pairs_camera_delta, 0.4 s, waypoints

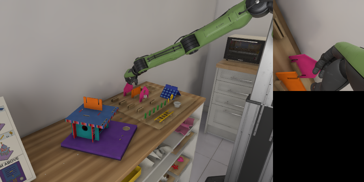R -19 -51 1265, 26 53 81, -84 -28 46, 18, tips 15 30 125, 24 63 125, 6 63 126, -10 40 66. Base. Camera 1439, 3 -92 -39

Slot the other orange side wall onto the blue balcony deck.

position x=+16 y=+8 z=+3 rotation rx=-0.3 ry=+4.5 rz=+0.8 grip=+1 thumb thumb_x=+0 thumb_y=-1 thumb_z=+0 index index_x=+0 index_y=+1 index_z=+0 ring ring_x=+0 ring_y=+0 ring_z=+0 | base forward=+0 left=+0 turn_left=+0.0
